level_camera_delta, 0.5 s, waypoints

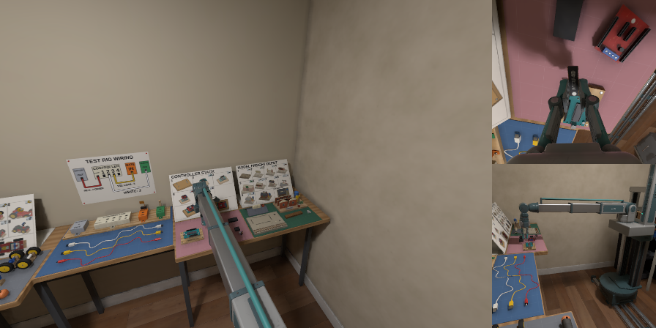R -243 756 937, 2 100 4, 58 2 -82, 15. Base. Camera 1623, 0 38 92, 100 0 0

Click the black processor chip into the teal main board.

R428505446500531500493 B500500500
